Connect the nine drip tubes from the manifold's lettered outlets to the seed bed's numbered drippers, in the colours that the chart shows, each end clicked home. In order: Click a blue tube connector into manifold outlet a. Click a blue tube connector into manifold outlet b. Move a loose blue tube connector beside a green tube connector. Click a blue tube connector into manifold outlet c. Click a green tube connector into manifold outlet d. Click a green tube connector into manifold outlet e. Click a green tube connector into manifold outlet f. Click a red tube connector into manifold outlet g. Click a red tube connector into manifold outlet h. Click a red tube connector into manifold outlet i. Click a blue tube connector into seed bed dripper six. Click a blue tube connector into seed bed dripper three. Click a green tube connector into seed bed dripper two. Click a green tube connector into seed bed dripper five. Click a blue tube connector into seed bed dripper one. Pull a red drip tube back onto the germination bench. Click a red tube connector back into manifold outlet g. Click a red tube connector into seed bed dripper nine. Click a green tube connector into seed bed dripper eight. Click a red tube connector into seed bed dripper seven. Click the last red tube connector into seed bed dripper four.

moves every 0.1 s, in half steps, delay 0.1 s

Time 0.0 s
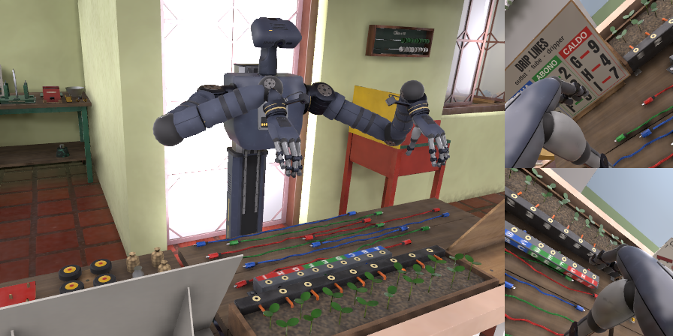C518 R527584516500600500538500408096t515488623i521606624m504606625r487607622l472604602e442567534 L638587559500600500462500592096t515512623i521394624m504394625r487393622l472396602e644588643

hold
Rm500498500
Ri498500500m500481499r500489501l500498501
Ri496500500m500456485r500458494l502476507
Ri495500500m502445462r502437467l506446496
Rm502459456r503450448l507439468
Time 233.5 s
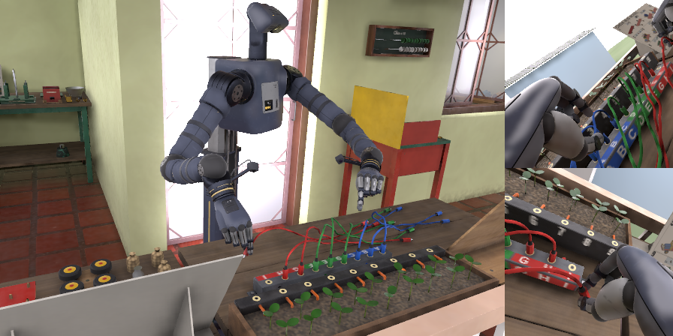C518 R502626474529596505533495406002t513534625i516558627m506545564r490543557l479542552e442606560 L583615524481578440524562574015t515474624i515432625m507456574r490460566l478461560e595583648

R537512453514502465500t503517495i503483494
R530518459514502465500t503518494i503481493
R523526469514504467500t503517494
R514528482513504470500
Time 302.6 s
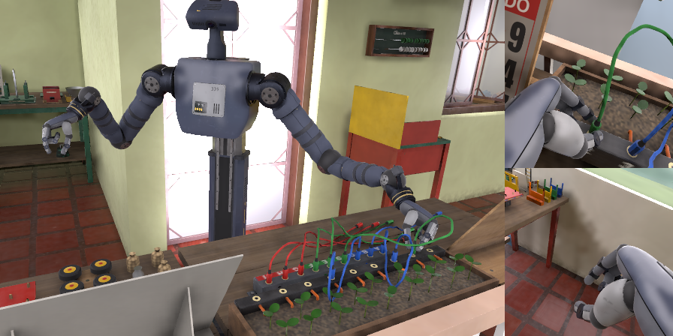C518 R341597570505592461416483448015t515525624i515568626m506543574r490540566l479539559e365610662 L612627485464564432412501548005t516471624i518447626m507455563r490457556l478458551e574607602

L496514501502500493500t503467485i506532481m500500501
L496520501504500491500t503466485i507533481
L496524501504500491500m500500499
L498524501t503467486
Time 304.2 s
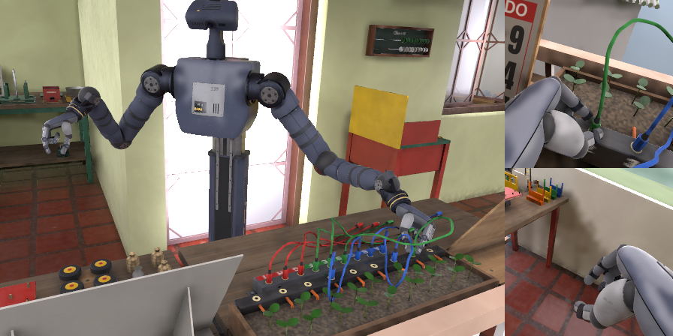C518 R341597570505592461416483448015t515525624i515568626m506543574r490540566l479539559e365610662 L612629485471566431413511548003t517468624i517446626m507455563r490457556l478458551e572609603

L502504499505500511500t500492498i502510497
L502500499502500508500t501501500i500499500
L500500500501500504500t501502500i500498500
Lt501502500i499497500
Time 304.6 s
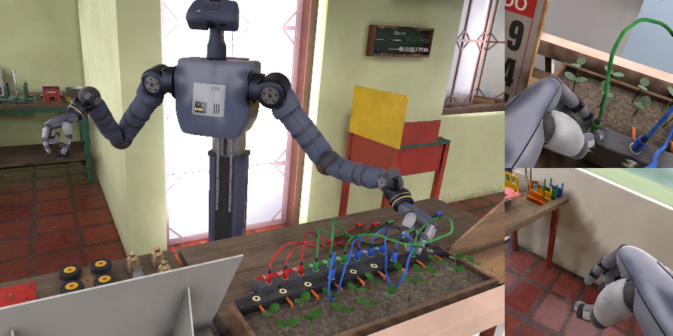C518 R341597570505592461416483448015t515525624i515568626m506543574r490540566l479539559e365610662 L612628485467566433412504548006t517471624i517446626m507455563r490457556l478458551e573608602

Lt500503500i499495500
Lt500508500i498481499m500501505r500501504l500501501
Lt499507500i498478498m500502507l501502505
Lt499502500i499485497m500501508r500503504l500502504
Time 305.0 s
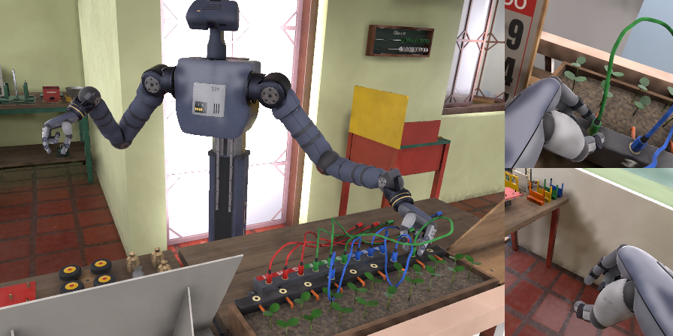C518 R341597569505592461416483448015t515525624i515568626m506543574r490540566l479539559e365610662 L612629485466566433412503548015t517477624i515437627m507456565r490458558l478459551e573608602

Lt499497500i500499499r500501505l501502506
Lt499496500i500505500m500500504r500501505
Lt499497500i500505501m500500503l501500504
Lr500500502l500500502
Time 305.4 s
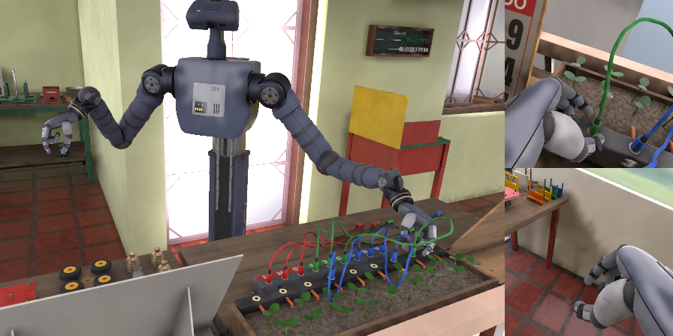C518 R341597569505592461416483448015t515525624i515568626m506543574r490540566l479539559e365610662 L612629485466566433412503548017t516475624i515430625m507457572r490460564l479461558e573608602

hold
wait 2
L504490507
L508480516
L512466530507502494500
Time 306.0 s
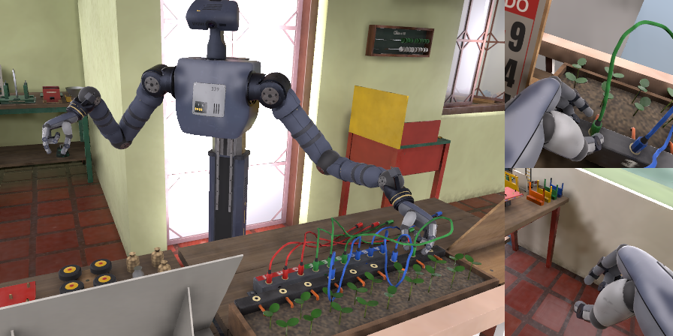C518 R341597569505592461416483448015t515525624i515568626m506543574r490540566l479539559e365610662 L612627486466566433412504548015t515475624i515432626m507457574r490460566l479461559e573608603

L515456540513504486500
L517448549517506479500
L517446556522508475500e540456541
L514446560524510475500
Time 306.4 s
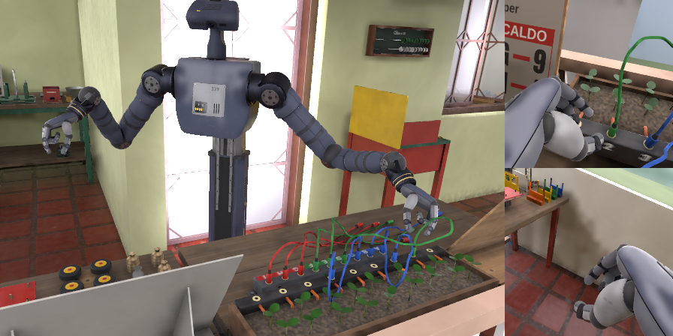C518 R341597569505592461416483448015t515525624i515568626m506543574r490540566l479539559e365610662 L616617496473576442415509551015t515474624i515432626m507457574r490460566l479461559e578604609

L513450565524510475500
L512458569524510473500
L511462572524508473500
L509468574526508474500
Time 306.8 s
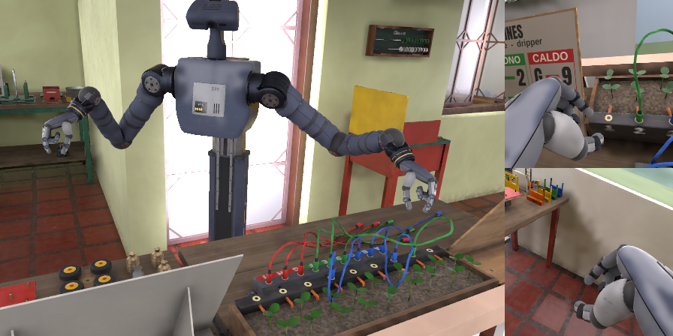C518 R341597569505592461416483448015t515525624i515568626m506543574r490540566l479539559e365610662 L620608512487590458421516559015t515474624i515432626m507457574r490460566l479461559e585595619

L507474575526510474500
L506482577524510473500
L506488579524508473500e489490551
L505498581524508475500e479504547
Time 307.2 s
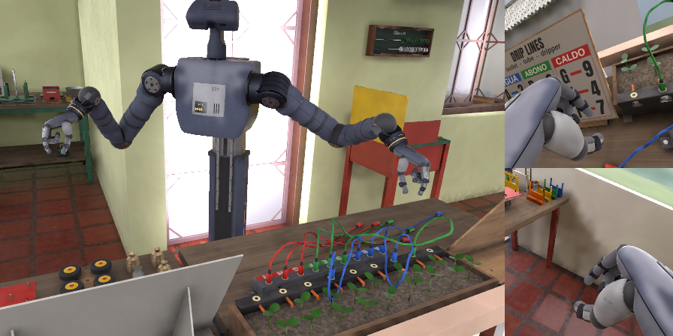C518 R341597569505592461416483448015t515525624i515568626m506543574r490540566l479539559e365610662 L622603529504597476429520567015t515474624i515432626m507457574r490460566l479461559e586589630

L501508581524508475500e471514545
L500520577524508475500e462522545
L499530573524508473500e454526543
L498544569526508472500e449528542
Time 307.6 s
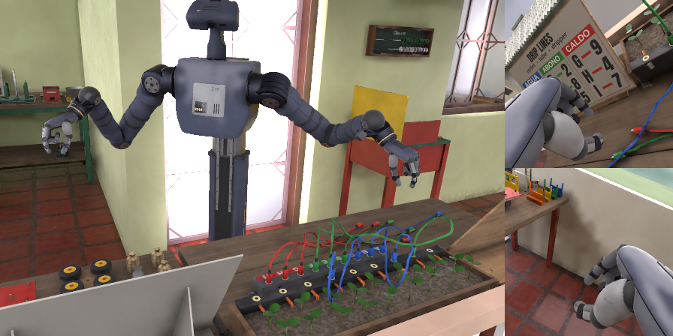C518 R341597569505592461416483448015t515525624i515568626m506543574r490540566l479539559e365610662 L623605547522597493437520575015t515474624i515432626m507457574r490460566l479461559e579592640

L497556559526508474500e452518544
L496566549524510475500
L496574540524510475500
L496580530524508473500
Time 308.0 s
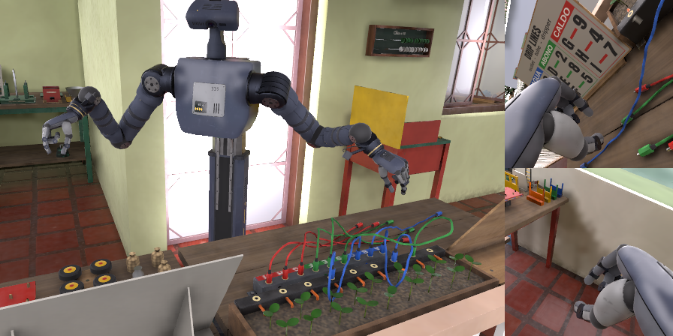C518 R341597569505592461416483448015t515525624i515568626m506543574r490540566l479539559e365610662 L623618560542590509446517583015t515474624i515432626m507457574r490460566l479461559e569596650

L495580520524508473500
L494572510522508475500
L497562505522508475500
L496544501521508478500
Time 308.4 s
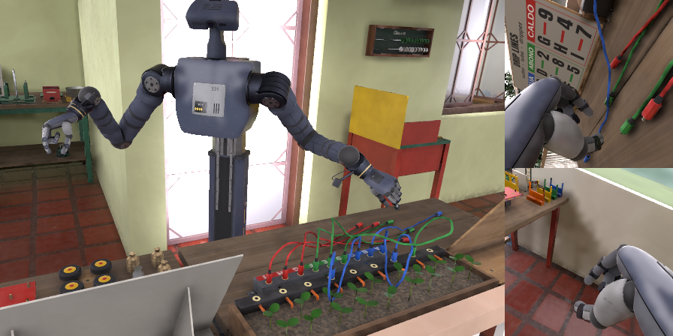C518 R341597569505592461416483448015t515525624i515568626m506543574r490540566l479539559e365610662 L623634565560578521454511588015t515474624i515432626m507457574r490460566l479461559e561600653

L496530499516506483500
L498516501508502490500
L500504500
hold
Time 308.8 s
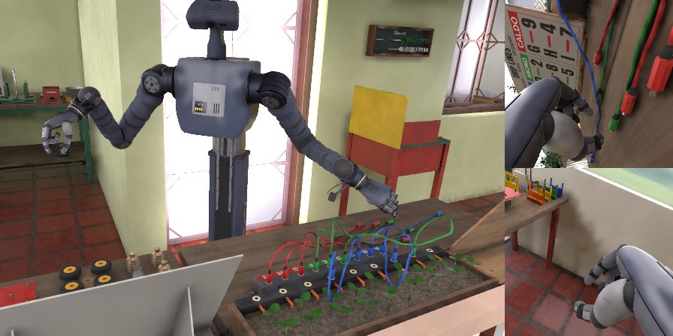C518 R341597569505592461416483448015t515525624i515568626m506543574r490540566l479539559e365610662 L622639565568568526458508591015t515474624i515432626m507457574r490460566l479461559e558603651

hold
L502520501500486500500e494520479
L504538501500474500500
L501540498500480500500
L499532498
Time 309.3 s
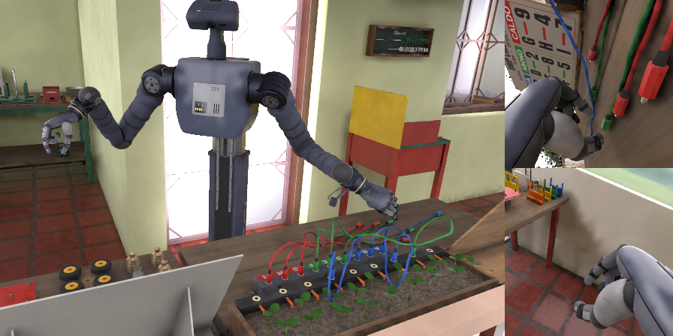C518 R341597570505592461416483448015t515525624i515568626m506543574r490540566l479539559e365610662 L623643565566568532450508586015t515474624i515432626m507457574r490460566l479461559e556608647

L498524501
L499518502
L501516502
Lt504498501i500506500
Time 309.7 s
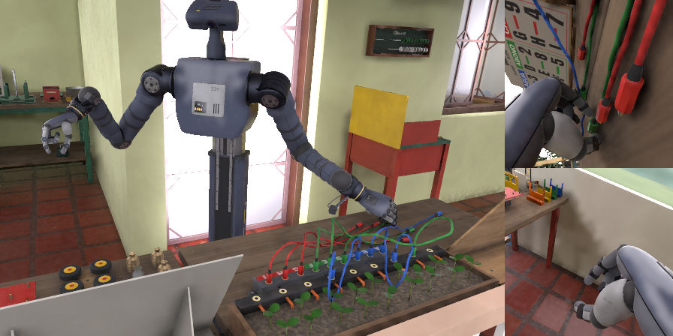C518 R341597570505592461416483448015t515525624i515568626m506543574r490540566l479539559e365610662 L622648565565568534447508584014t511473624i515432626m507457574r490460566l479461559e553610645

L505512503t505497501
Li501507500
Lt505494500i501509499
Lt505493500i501510499
